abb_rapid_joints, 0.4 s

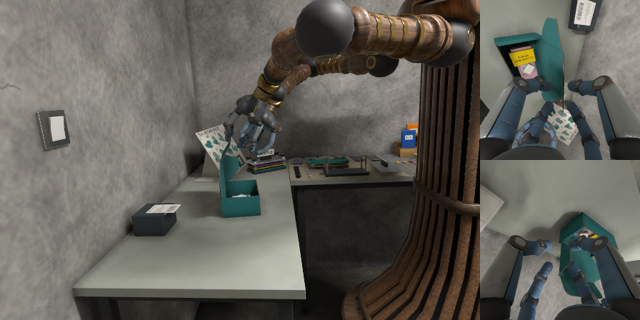R joints 62 96 -107 128 59 -46 -10, 655 -188 1000, 46 31 -83, -6 94 32, 52, tips 0 -36 179, 36 0 179, 0 35 179, -36 0 179. L joints 44 93 -95 127 54 -68 -43, 689 48 1082, 57 -24 -79, 63 74 23, 48, tips 0 35 178, 34 0 178, 0 -33 178, -34 0 178. Torso joints 352. Base. Camera 531 1135 1236, 13 -97 -21, -99 -12 -8
T_ROB_R: MoveAbsJ [62.3,95.7,-107.0,128.2,59.4,-46.1,-10.0], vmax, fine, tool0;
T_ROB_R: g_MoveTo 51.5;
T_ROB_R: Set_thumb [0.0,-35.9,178.8];
T_ROB_R: Set_index [36.1,-0.1,178.6];
T_ROB_R: Set_middle [0.3,35.2,179.1];
T_ROB_R: Set_ring [-35.7,-0.3,178.9];
T_ROB_L: MoveAbsJ [43.6,92.6,-94.7,126.6,53.9,-67.7,-42.8], vmax, fine, tool0;
T_ROB_L: g_MoveTo 47.6;
T_ROB_L: Set_thumb [0.0,34.6,178.3];
T_ROB_L: Set_index [33.7,0.0,177.9];
T_ROB_L: Set_middle [0.2,-32.7,178.1];
T_ROB_L: Set_ring [-34.2,0.2,177.9];
Set_torso [351.8];
Set_base [0.0,0.0,0.0];

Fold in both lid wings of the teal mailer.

T_ROB_R: MoveAbsJ [61.7,83.7,-104.2,134.7,36.9,-63.9,17.8], vmax, fine, tool0;
T_ROB_R: g_MoveTo 51.4;
T_ROB_R: Set_thumb [0.0,-35.5,178.8];
T_ROB_R: Set_index [36.3,-0.1,178.5];
T_ROB_R: Set_middle [0.3,35.4,179.1];
T_ROB_R: Set_ring [-35.8,-0.3,178.8];
T_ROB_L: MoveAbsJ [56.6,88.8,-90.1,114.2,89.1,-57.9,-75.7], vmax, fine, tool0;
T_ROB_L: g_MoveTo 51.4;
T_ROB_L: Set_thumb [0.0,36.3,178.3];
T_ROB_L: Set_index [35.7,0.0,178.9];
T_ROB_L: Set_middle [0.2,-35.3,178.3];
T_ROB_L: Set_ring [-35.4,0.5,178.3];
Set_torso [355.4];
Set_base [0.0,0.1,0.0];
